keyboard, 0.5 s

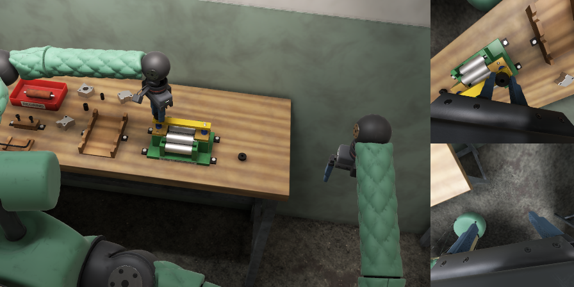R 429 993 731, 0 100 0, 97 0 -25, 110. L -127 1081 1047, 0 100 0, -61 0 79, 29. Base. Camera 1228, 4 76 65, 100 -6 0

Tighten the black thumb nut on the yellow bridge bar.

L> e16 z11
